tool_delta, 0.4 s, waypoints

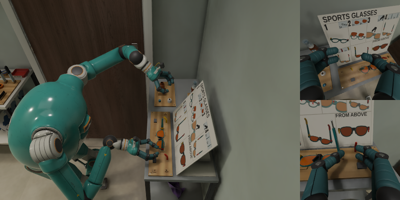R 6 954 628, 97 25 -6, -6 -1 -100, 26, tips 0 -22 145, 12 21 147, -12 21 147. L 87 742 870, 73 61 -29, -37 -1 -93, 51, tips 0 34 131, 12 -33 132, -12 -34 132. Camera 1010, -2 69 72, 100 2 0

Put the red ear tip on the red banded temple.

R494520537499513503501t500499500i500500500m500500500 L500500500500500500499t500500500i500500500m500500500
